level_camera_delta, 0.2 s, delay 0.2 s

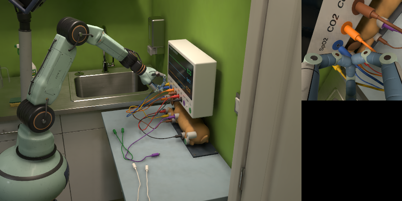R 59 687 1599, 69 70 17, -68 71 -18, 1, tips 0 -8 129, 9 2 133, -8 2 133. Camera 887, 0 43 90, 100 1 0

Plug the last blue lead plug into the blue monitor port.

R511502505500501501499t500504497i485494488m513495489
